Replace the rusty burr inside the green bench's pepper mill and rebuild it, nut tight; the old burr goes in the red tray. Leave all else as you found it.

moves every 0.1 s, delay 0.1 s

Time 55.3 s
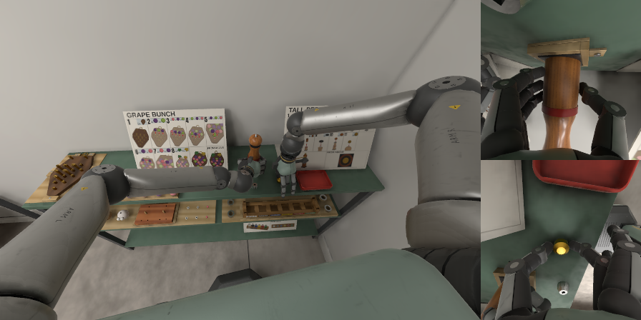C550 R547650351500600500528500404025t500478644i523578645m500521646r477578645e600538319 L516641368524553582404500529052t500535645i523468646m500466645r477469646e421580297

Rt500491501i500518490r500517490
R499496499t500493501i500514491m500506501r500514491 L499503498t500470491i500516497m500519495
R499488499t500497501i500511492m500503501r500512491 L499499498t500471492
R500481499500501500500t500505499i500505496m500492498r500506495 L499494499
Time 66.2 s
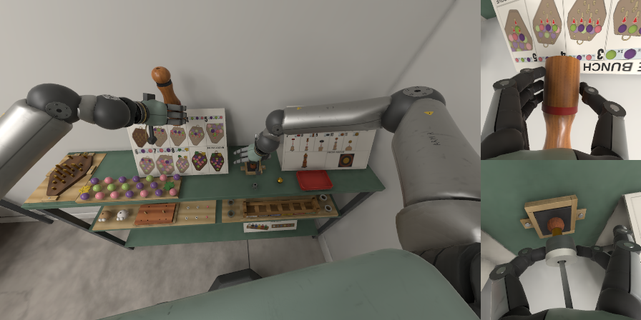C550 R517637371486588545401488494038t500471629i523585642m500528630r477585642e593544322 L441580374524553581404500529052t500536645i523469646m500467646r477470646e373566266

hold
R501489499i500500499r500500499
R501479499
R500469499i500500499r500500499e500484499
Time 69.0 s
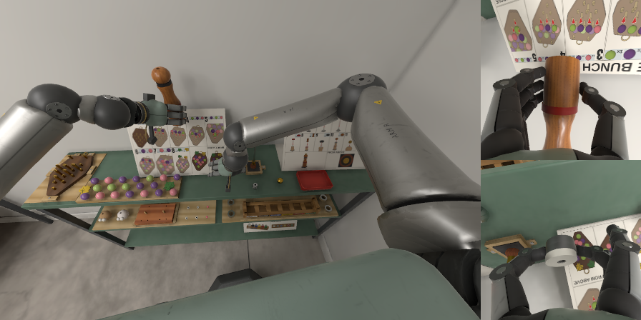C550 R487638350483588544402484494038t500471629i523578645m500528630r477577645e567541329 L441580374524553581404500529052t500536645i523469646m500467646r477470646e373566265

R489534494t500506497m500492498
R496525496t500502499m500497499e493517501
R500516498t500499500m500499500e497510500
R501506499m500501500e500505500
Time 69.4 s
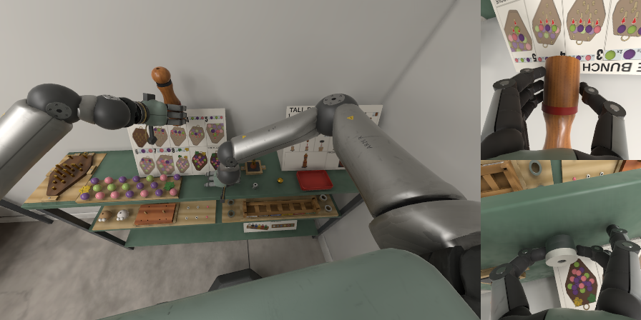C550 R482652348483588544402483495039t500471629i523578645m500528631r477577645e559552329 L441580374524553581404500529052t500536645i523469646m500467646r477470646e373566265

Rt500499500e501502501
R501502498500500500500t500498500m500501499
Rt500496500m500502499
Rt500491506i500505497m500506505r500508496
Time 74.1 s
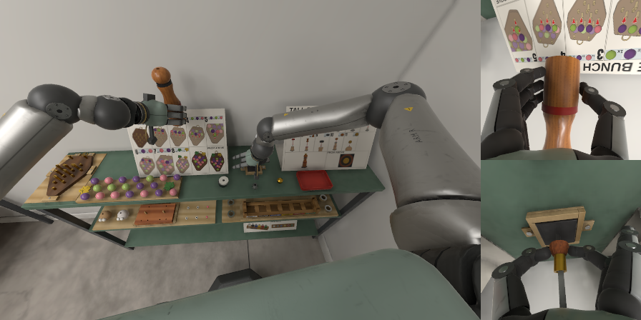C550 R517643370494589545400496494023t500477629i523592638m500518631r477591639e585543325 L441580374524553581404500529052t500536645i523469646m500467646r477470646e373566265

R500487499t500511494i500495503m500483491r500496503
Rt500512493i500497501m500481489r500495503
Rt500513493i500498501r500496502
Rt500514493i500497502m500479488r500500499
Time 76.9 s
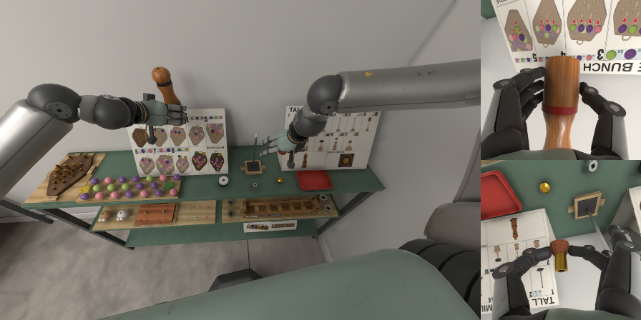C550 R544610355496590543400493505023t500477629i523578645m500518631r477577645e612521306 L440580374524553581404500529052t500536645i523469646m500467646r477470646e373566266

R537525496499504502500
R537525496500505501500
R537525496500505501500
R536524497500504501500
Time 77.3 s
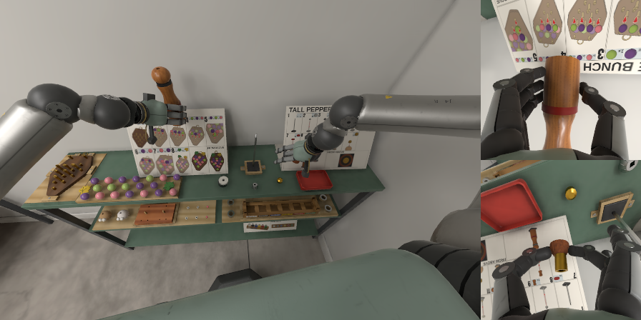C550 R560621354496590543401491511023t500477629i523578645m500518631r477577645e625532297 L440580374524553581404500529052t500536645i523469646m500467646r477470646e373566266

R536525496500504501500e522528473
R535524496499504502500e519524473
R536524496499504502500
R529519497500503501500
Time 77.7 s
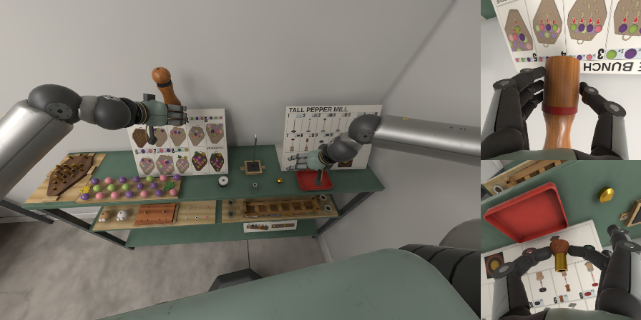C550 R576633353497591542402488517023t500477629i523578645m500518631r477577645e635544284 L440580374524553581404500529052t500536645i523469646m500467646r477470646e373566266

R520513497500502500500
R510506498500502500500
hold
hold
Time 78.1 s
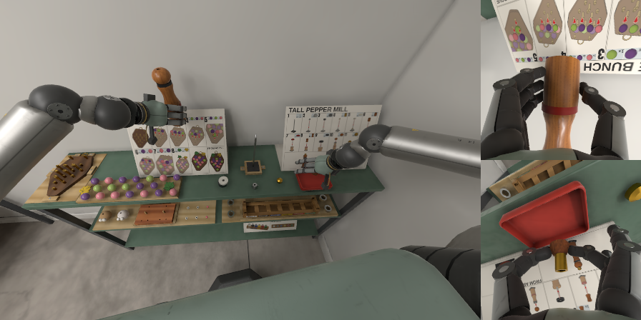C550 R583638353497591542403488520023t500477629i523578645m500518631r477577645e639547277 L440580374524553581404500529052t500536645i523469646m500467646r477470646e372566266

hold
Rm500479489
hold
hold
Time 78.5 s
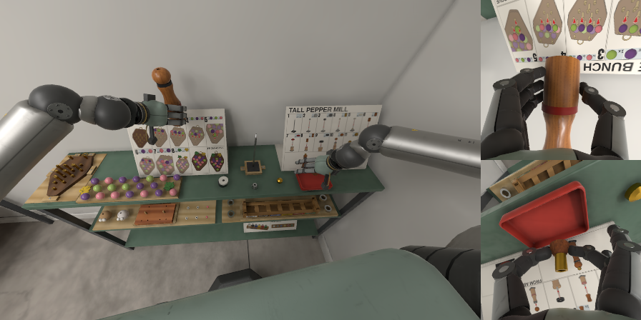C550 R583638353497591542403488521023t500477629i523578645m500518632r477577645e639547277 L440580374524553581404500529052t500536645i523469646m500467646r477470646e373566266

R499498499
hold
R499499499
R499499499
hold
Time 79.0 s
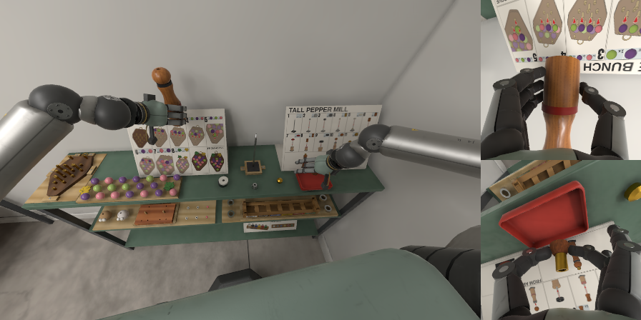C550 R583638353497591542403488520023t500477629i523578645m500518632r477577645e639547277 L440580374524553581404500529052t500536645i523469646m500467646r477470646e373566266

R500502500
R500510502
R500517504
R500520505
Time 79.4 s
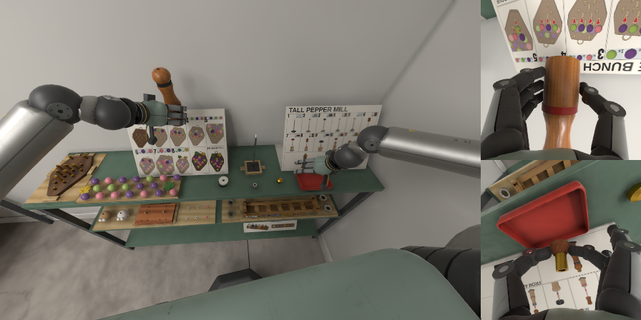C550 R583640354497591542403488521023t500477629i523578645m500518632r477577645e638547279 L440580374524553581404500529052t500536645i523469646m500467646r477470646e373566266

R500521505
R500520504e496508509 Lt500471491r500512498
R500517502t500508496m500489495e496507508
R500513501t500499500m500499500
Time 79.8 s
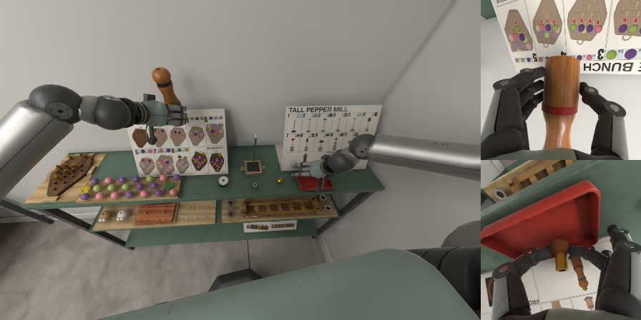C550 R583649356498591542403488521023t500477629i523578645m500518632r477577645e636549283 L440580374524553581404500529052t500536645i523469646m500467646r477470646e373566266

R500508501m500501500
R501506499500500500500
Rt500498501m500501500
Rm500501500
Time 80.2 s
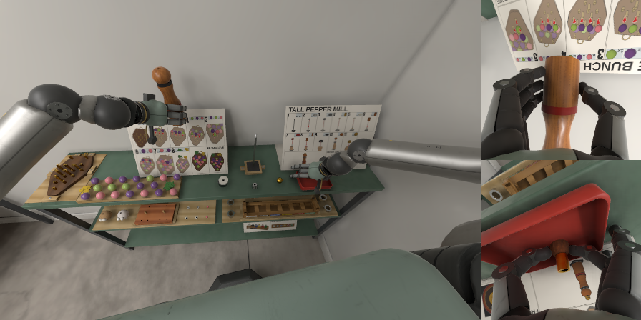C550 R583652358496590543403486520025t500477629i523580644m500519632r477579645e636550284 L440580374524553581404500529052t500536645i523468646m500466646r477470647e373566267

Rt500494501i500499500m500505500r500501500
Rt500490501i500506497m500509499r500506497
Rt500490501i500514493m500508498r500519488
Rt500490502i500518489m500503499r500519488
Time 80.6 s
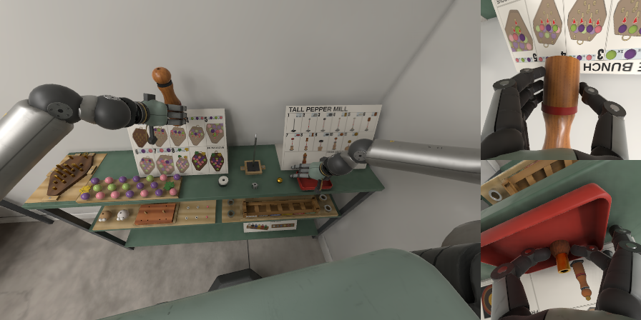C550 R583652358495590543403486520031t500475628i523581643m500524632r477580645e636550283 L440580374524553581404500529052t500536645i523468646m500466646r477470647e373566266

R501503498i500516488m500500499r500516489
R502498497t500492503i500506495r500509493
R502490496i500504496
R500482494t500495503i500503498m500499500
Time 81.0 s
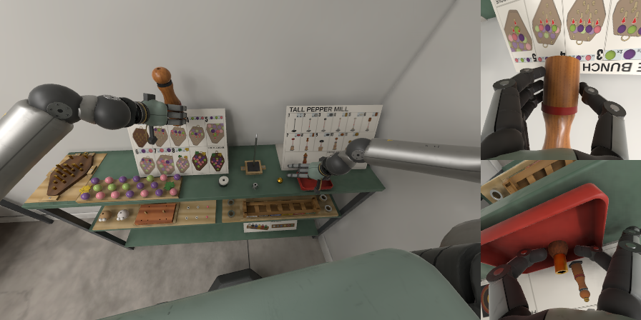C550 R583652357497591542403488520040t500469628i523597634m500527631r477600632e636550284 L441580374524553581404500529052t500536645i523468646m500466646r477470647e373566266

R496476492500499500500t500498501i500506495m500502500r500502498
R488479486501497499500t500504500r500501499
R478488478501496499500t500505499
R467494478501494499500r500502498
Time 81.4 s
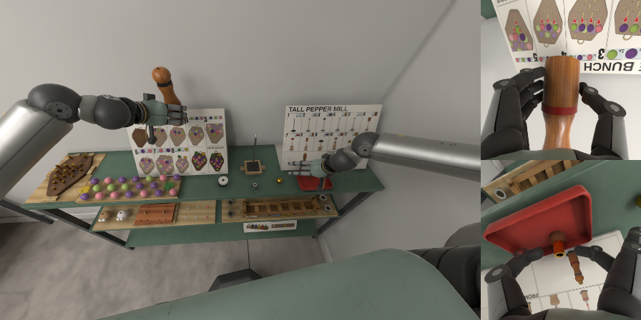C550 R581645353497591542402488518045t500465630i523601630m500528631r477602630e637549280 L440580374524553581404500529052t500536645i523468646m500466646r477470647e373566266

R458496483500491498500r500502498
R453497487500490498500e479494537
R450496491501489498500e473493540
R451496493501489498500e469494540
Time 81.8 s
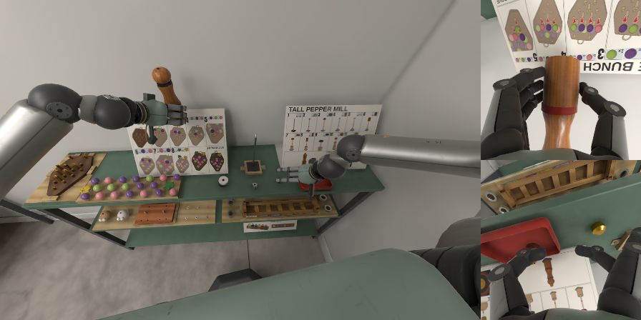C550 R564643346494590542401490506042t500469629i523603629m500529631r477601631e632548290 L440580374524553581404500529052t500536645i523468646m500466646r477470647e373566266

R451496492501490498500e464494542
R451496491501490498500e460495541
R450495492501489499500e459495538
R452496493502490499500
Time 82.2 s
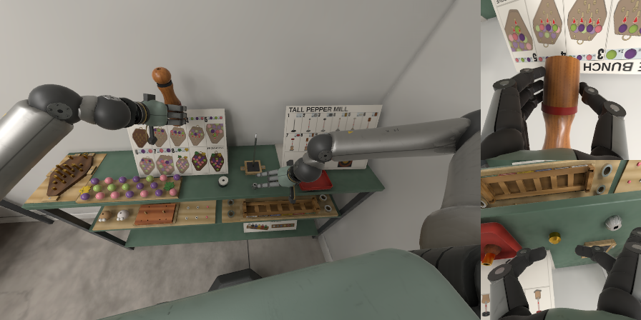C550 R542641343490590543401493490042t500469629i523603629m500529631r477601631e617545307 L440580374524553581404500529052t500536645i523468646m500466646r477470647e373566266

R452495493502490499500
R460496494501491499500
R472498495501493499500
R485498497
